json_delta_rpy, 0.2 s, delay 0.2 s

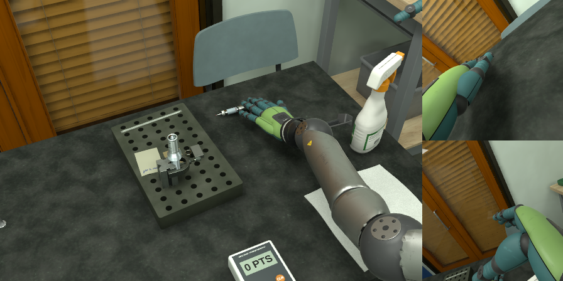R 520 -177 1234, 83 42 -36, 51 -83 21, 96, tips 15 -12 123, 21 106 124, 4 106 125, -13 107 122, -28 104 102. L 709 -123 840, 31 -17 -94, -80 49 -35, 28, tips 56 -104 75, 27 -141 100, 4 -152 104, -18 -145 97, -39 -120 88. Camera 358 642 1643, 41 -59 -70, -84 -54 -3

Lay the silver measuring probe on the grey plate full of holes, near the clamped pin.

{"left": {"position": {"x": 0.1, "y": -0.9, "z": 0.5}, "middle": {"middle_x": 0.1, "middle_y": -1.7, "middle_z": -2.1}, "ring": {"ring_x": 0.0, "ring_y": 0.9, "ring_z": 0.9}}}
